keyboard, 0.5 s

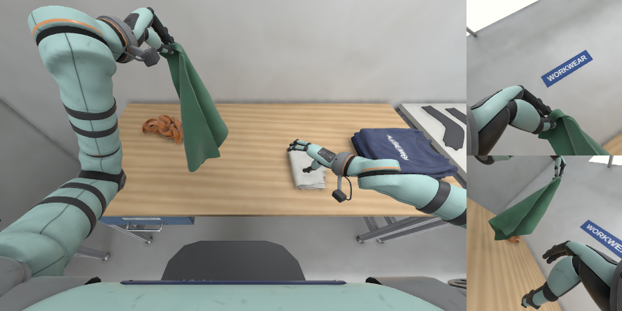R 205 441 313, -30 88 36, -56 -47 68, 70, tips 12 -2 104, 18 81 105, 3 80 106. L -145 161 434, 33 72 61, 2 65 -76, 1, tips 14 -28 106, 20 -42 105, 2 -41 106. Base. Head 0 53. Camera 1529, 0 80 60, 100 0 0

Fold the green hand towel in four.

R> x1 L> x1
